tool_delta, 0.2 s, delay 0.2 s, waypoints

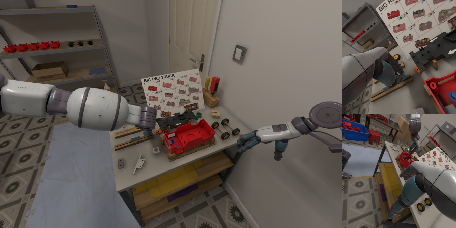R 370 503 331, 0 100 0, -95 0 31, 119, tips 21 -14 152, 30 130 154, 6 130 154. L -131 588 534, -3 100 6, 40 7 -91, 0, tips 22 -48 153, 34 -66 154, 9 -66 154. Base. Camera 663, 0 66 76, 100 0 0

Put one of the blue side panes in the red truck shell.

R500500500500500500500t500500500i500500500m500500500 L522510438501499500501t501485495i498508497m499508496 B500500500
